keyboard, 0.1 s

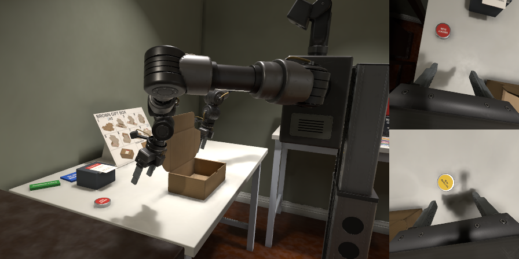R 43 384 1428, -25 97 6, 34 3 94, 85. L -172 358 920, -37 91 19, 44 -1 90, 77. Base. Camera 476, 1 19 98, 100 -4 0

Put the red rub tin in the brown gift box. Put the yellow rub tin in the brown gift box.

R> a20 f4 s3 e2 l1 z4 L> a21 f6 w1 z3
